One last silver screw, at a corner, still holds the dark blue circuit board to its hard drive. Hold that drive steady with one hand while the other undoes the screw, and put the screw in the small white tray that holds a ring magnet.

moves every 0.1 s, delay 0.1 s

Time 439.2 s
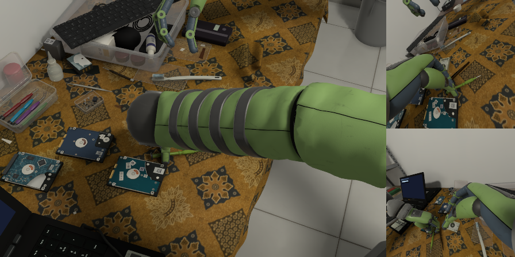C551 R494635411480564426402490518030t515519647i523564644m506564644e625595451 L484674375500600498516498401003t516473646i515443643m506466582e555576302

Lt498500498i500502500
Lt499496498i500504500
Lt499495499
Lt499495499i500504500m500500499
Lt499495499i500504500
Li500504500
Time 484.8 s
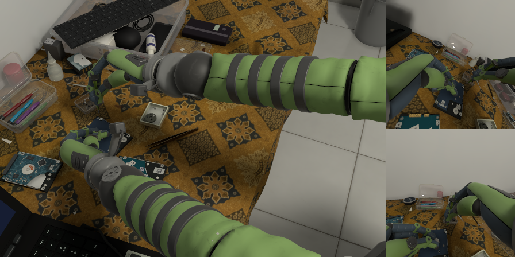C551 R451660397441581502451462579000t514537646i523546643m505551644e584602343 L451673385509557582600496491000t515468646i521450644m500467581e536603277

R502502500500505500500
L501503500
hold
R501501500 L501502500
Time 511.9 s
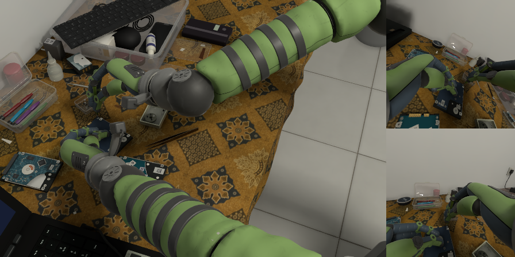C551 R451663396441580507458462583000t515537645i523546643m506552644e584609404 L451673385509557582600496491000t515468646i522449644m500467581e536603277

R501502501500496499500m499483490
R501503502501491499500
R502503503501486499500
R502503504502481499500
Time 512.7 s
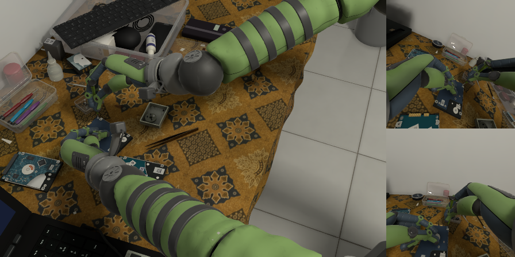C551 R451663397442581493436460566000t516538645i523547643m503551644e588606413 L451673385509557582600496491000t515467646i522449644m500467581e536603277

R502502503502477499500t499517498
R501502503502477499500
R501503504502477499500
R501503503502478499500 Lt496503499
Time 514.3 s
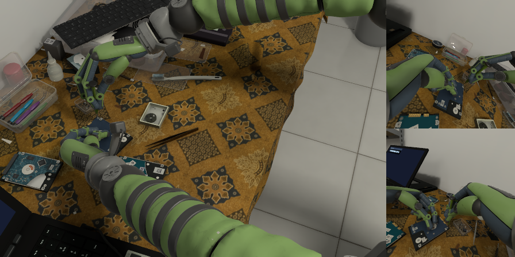C551 R451663398463583459409458497000t514538645i523546643m505551643e585606403 L451673385509557582600496491000t515468646i522449644m500467581e536603277

hold
hold
hold
hold
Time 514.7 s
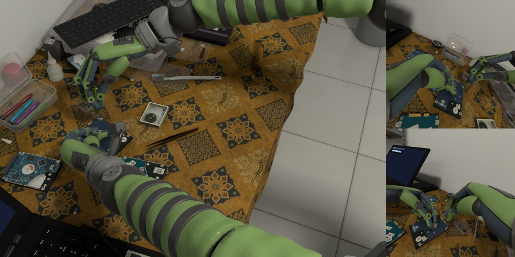C551 R451663398463584459409458496000t513538645i523546643m505552643e584606403 L451673385509557582600496491000t515468646i522449644m500467581e536603277

R502496500
R502492500 Lt498502499
R502490499
R502490499
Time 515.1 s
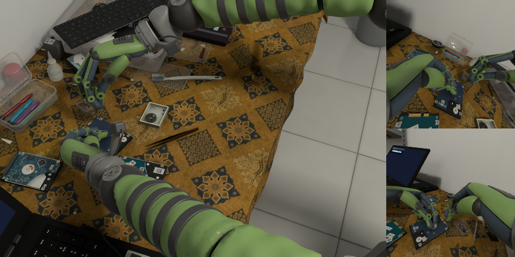C551 R451662398464584459409458496000t513538645i523546643m505552644e584606403 L451673385509557582600496491000t515468646i522449644m500467581e536603277

Rt502518498m500485492
hold
Lt497503500
hold
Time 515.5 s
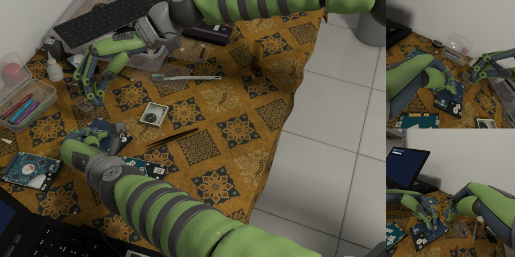C551 R452661398464584459409458496000t513537645i523546643m505552644e585604403 L451673385509557582600496491000t515468646i522449644m500467581e536603277

L501502500
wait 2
R503500501499503500500
R505501501499507500500t503518498i498495498 Lt497501499
R505501500498514501500
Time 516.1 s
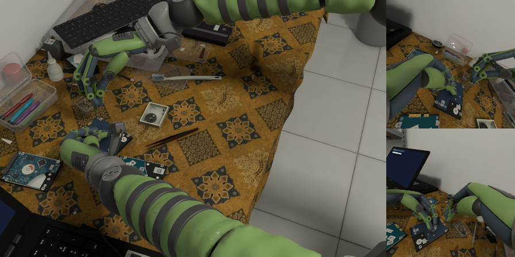C551 R452661398463584459409458497000t513537645i523546643m505552644e585604403 L451673385509557582600496492000t515469646i522449644m500467581e536603277

R505500498498519501500
R504500497498519500500
R504500497499515500500
R502499499499512500500e506495509
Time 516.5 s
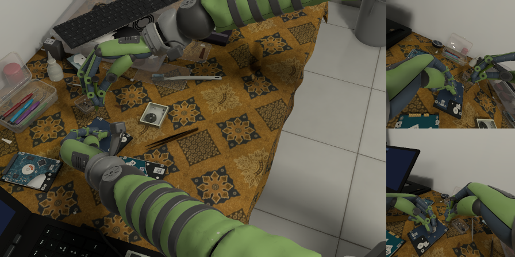C551 R452661398455582464411458514000t514537646i522546643m505552644e589595406 L451673385509557582600496491000t515468646i522449644m500467581e536603277

R502499499499510500500
R503503495499508498500e499494492
R504504496499508499500e495486472
R503501496500509500500
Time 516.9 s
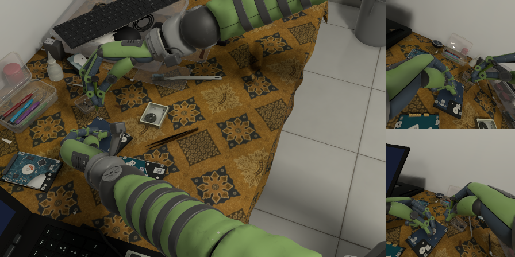C551 R452661398452582469413459526000t514538646i522547643m505552644e590593409 L451673385509557582600496491000t515468646i522449644m500467581e536603277

R502497500500510501500
R501496500499513501500
R501497500499516500500
R501498498498519500500
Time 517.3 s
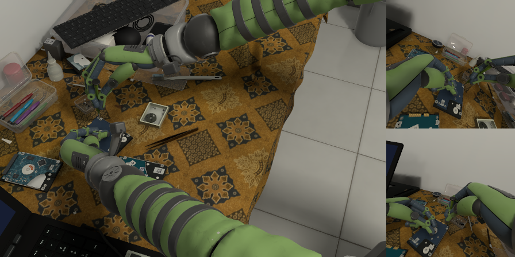C551 R453662397449582473416459535000t514538646i522547643m505552644e588587394 L451673385509557582600496491000t515468646i522449644m500467581e536603277

R501497498498521501500
R501498497498525501500
R500497496498530501500
R499496495498532501500
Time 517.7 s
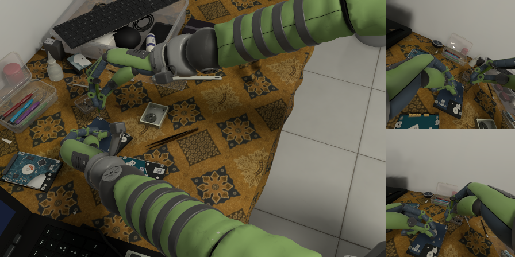C551 R453662398444581483426460554000t514538646i522547643m505552644e586586371 L451673385509557582600496491000t515468646i522449644m500467581e536603277

R499495493498531501500
R499496493498527501500
R499498494498521501500
R500500496499514501500
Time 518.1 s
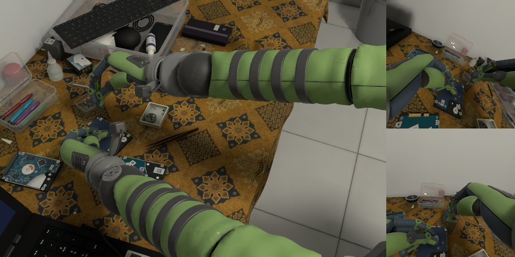C551 R452661397441581501448462576000t514538646i522547643m505552644e584599345 L451673385509557582600496491000t515468646i522449644m500467581e536603277

Lt496502500
hold
hold
hold
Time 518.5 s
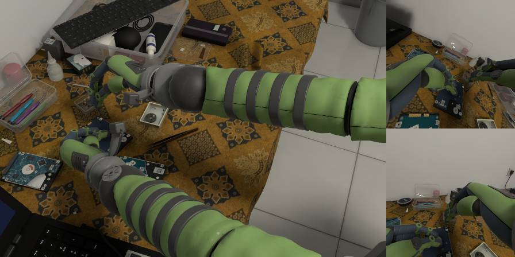C551 R452661397441581507458462582000t514538646i522547643m505552644e584606340 L451673385509557582600496491000t515469646i522449644m500467581e536603277

R501499500
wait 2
R500499500
R499499500
hold
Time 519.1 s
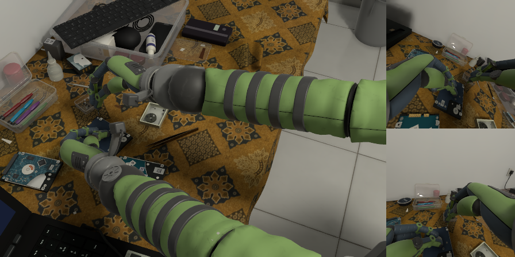C551 R451661396441581507458462582000t514538646i522547643m505552644e584606340 L451673385509557582600496492000t515469646i522449644m500467581e536603277

R499499501
Lt496500499
hold
hold
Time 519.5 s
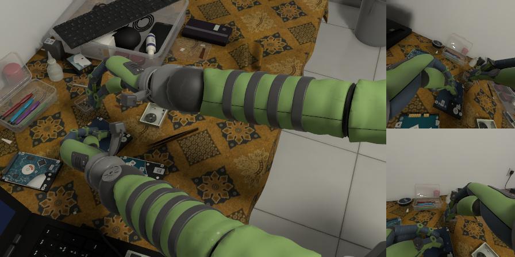C551 R451661396441581507458462582000t514538646i522547643m505552644e584606341 L451673385509557582600496491000t515468646i522449644m500467581e536603277

hold
Lt497501499
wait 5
R502501501
R501502501 Lt496502499
R501504501
R501504500
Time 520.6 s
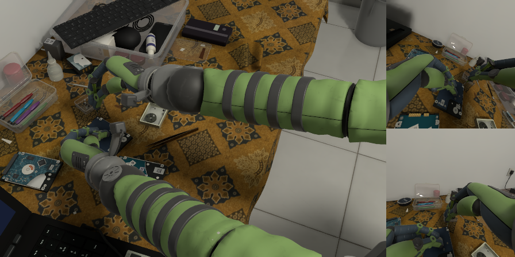C551 R451661397441581507458462582000t514538646i522547643m505552644e584607341 L451673385509557582600496491000t515468646i522449644m500467581e536603277

R501504500
R501503500
hold
R501501501 Lt497503500
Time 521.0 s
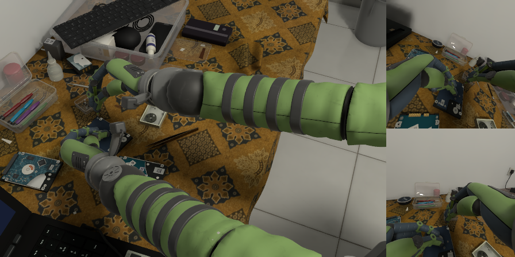C551 R451663396441581507458462582000t514538646i522547643m505552644e584608341 L451673385509557582600496491000t515468646i522449644m500467581e536603277

hold
hold
Lm501500501
hold
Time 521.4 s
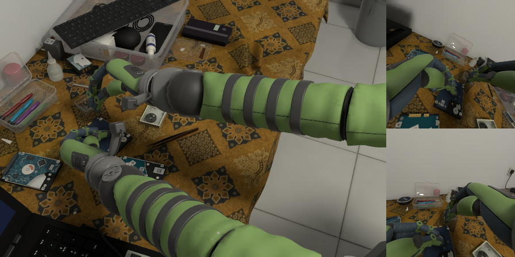C551 R451663397441581507458462582000t515538646i522547643m505552644e584608341 L451673385509557582600496492000t515469646i522449644m500467581e536603278

hold
R500501501 Li499500499
R500502502500498500500
R501502503500494500500 Li499500500
R502502503501489500500
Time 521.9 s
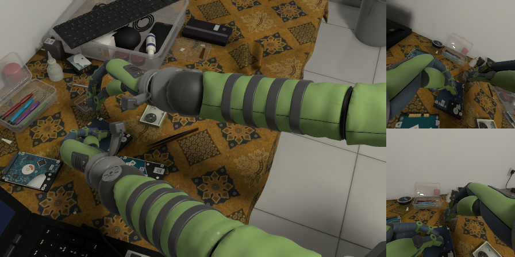C551 R450663397441581507457462582000t515537646i522547643m505552644e583608341 L451673385509557582600496492000t515469646i521449644m501467581e536603277

R502502504501484499500 Lt497501499
R502502504502480499500
R503503504502478499500
R503503504502478500500 L501501500
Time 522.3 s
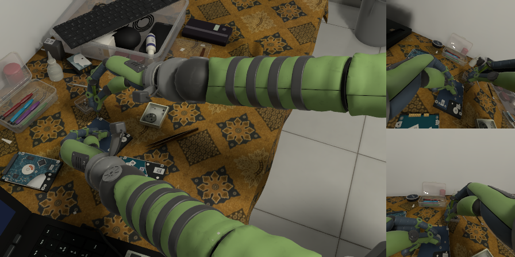C551 R451663397441581498443461572000t515537646i522547643m505552644e584600347 L451673385509557582600496491000t515468646i521449644m501467581e536603277

R502503503502477500500
R502503503502477499500 L501502500
R502503503502477499500t499517497m500486493
R502502502502477499500e506495580
